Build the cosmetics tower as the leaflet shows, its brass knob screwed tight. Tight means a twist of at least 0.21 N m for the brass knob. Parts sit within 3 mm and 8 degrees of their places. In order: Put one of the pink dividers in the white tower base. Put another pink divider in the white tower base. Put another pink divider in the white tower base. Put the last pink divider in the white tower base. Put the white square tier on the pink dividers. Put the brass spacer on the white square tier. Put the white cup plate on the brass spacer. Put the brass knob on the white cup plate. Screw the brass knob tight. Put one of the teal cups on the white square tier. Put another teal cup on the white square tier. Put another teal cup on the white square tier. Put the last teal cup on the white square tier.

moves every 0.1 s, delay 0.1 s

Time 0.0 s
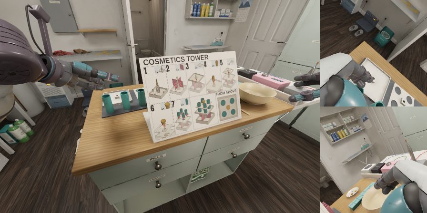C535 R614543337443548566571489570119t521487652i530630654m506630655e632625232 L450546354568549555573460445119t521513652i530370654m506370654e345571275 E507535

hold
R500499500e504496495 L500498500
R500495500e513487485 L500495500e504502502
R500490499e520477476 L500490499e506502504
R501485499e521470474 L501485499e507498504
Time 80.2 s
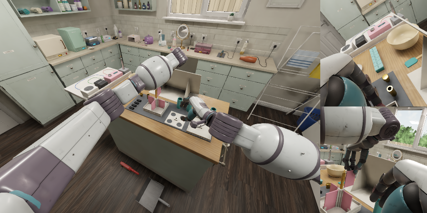C543 R532612361464583543508456590050t522523653i530593655m506594654e652600261 L500618430498600502591502458000t522453653i530433655m506432654e446581337 E500543

L499521499
L499524499
L499526499
L499522499
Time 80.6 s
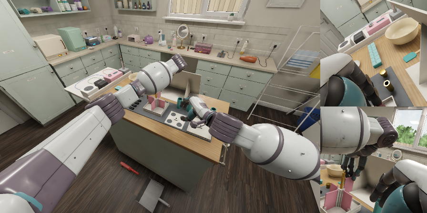C543 R532612360464583543508456590050t522523653i530593655m506594654e652600261 L500626429498600502591502458000t522453653i530433655m506432654e446585335 E500543

L500516499
L500511499
hold
hold
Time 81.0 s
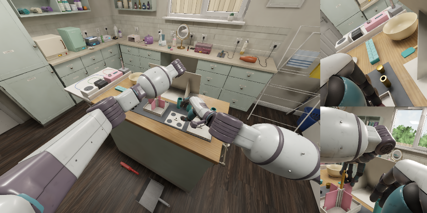C543 R532612360464583543508456590050t522523653i530593655m506594654e652600261 L500632429498600502591502458000t522453653i530433655m506432654e447589334 E500543

hold
L500500500
L500501500500501499500
L499502501499501499500
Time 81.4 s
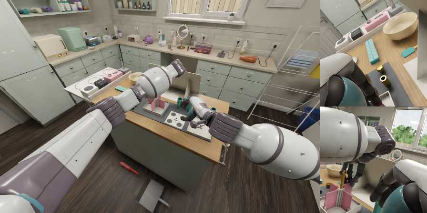C543 R532612360464583543508456590050t522523653i530593655m506594654e652600261 L500633429498600502591502458000t522453653i530433655m506432654e447589334 E500543

L499503501
L500504501
L500505500
L500505500
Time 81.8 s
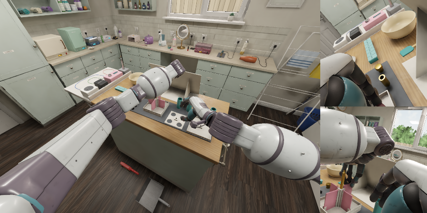C543 R532612360464583543508456590050t522523653i530593655m506594654e652600261 L500634429499600501591501458000t522453653i530433655m506432654e447589334 E500543

L500505500
L500505500
L500505500
L500505500
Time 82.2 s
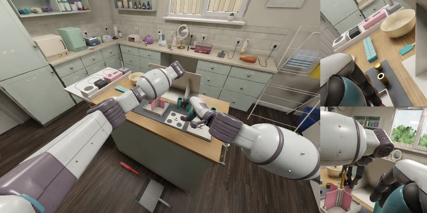C543 R532612360464583543508456590050t522523653i530593655m506594654e652600261 L500636429499600501591501458000t522453653i530433655m506432654e447590333 E500543

L500505500
L500505500
hold
hold
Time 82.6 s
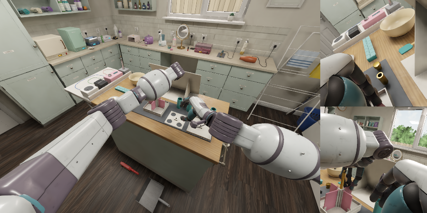C543 R532612361464583543508456590050t522523653i530593655m506594654e652600261 L500637430499600501591501458000t522453653i530433655m506432653e447591333 E500543

L500500500
hold
hold
hold
